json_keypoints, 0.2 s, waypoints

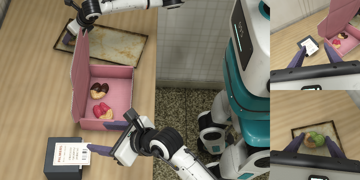R 692 -347 20, 40 -33 -85, -63 -78 0, 84. L 537 218 206, 65 -40 -64, -52 -85 0, 70. Base. Camera 443 661 1094, -1 -56 -83, -100 1 0
{"right": {"points": [643.4, -308.1, 122.9, 724.8, -306.8, 20.6, 659.2, -387.5, 20.2]}, "left": {"points": [458.8, 265.6, 283.8, 513.9, 179.5, 206.4, 560.7, 256.5, 206.6]}, "base": [0.0, 0.0, 0.000]}

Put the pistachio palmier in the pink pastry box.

{"right": {"points": [612.9, -313.9, 175.4, 693.3, -313.8, 73.1, 630.0, -392.0, 72.7]}, "left": {"points": [458.5, 265.7, 283.6, 513.7, 179.6, 206.2, 560.5, 256.6, 206.4]}, "base": [-0.2, 0.0, 0.000]}
